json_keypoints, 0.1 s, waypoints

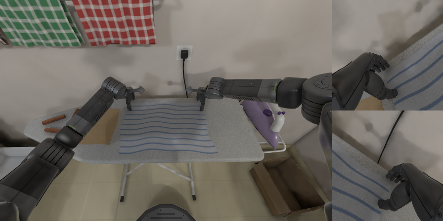R 617 -182 909, 0 0 -100, 100 0 0, 62, tips 15 9 124, 21 86 125, 4 85 125, -12 86 122, -28 88 109. L 620 188 908, 0 0 -100, -100 0 0, 62, tips 15 -8 125, 21 -86 126, 4 -86 125, -12 -86 122, -27 -88 109. Base. Head 0 49. Camera 72 0 1479, 66 0 -75, 0 -100 0
{"right": {"points": [616.7, -181.7, 1029.3, 575.7, -181.8, 909.3, 657.5, -181.8, 909.2], "thumb": [14.5, 8.6, 124.2], "index": [21.0, 85.5, 125.5], "middle": [4.1, 85.3, 125.2], "ring": [-12.4, 86.1, 121.7], "little": [-27.6, 88.0, 109.3]}, "left": {"points": [619.4, 188.6, 1028.4, 578.5, 188.1, 908.3, 660.8, 188.3, 908.5], "thumb": [14.5, -8.4, 124.7], "index": [21.0, -85.6, 125.6], "middle": [4.1, -85.7, 125.3], "ring": [-12.4, -86.1, 121.6], "little": [-27.3, -88.0, 109.4]}, "base": [0.0, 0.0, 0.000], "head": [0.000, 0.851]}

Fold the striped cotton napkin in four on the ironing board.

{"right": {"points": [616.6, -181.8, 1023.7, 575.7, -181.9, 903.7, 657.5, -181.9, 903.7], "thumb": [14.7, 8.3, 124.2], "index": [21.0, 85.5, 125.1], "middle": [4.0, 85.5, 124.8], "ring": [-12.4, 85.9, 121.7], "little": [-27.5, 88.0, 109.6]}, "left": {"points": [619.8, 189.4, 1022.8, 579.3, 189.1, 902.5, 661.9, 189.1, 903.1], "thumb": [14.7, -8.1, 124.7], "index": [20.9, -85.8, 125.6], "middle": [4.1, -85.3, 125.3], "ring": [-12.5, -85.9, 121.6], "little": [-27.4, -88.0, 109.5]}, "base": [-0.3, 0.3, 0.000], "head": [0.003, 0.851]}
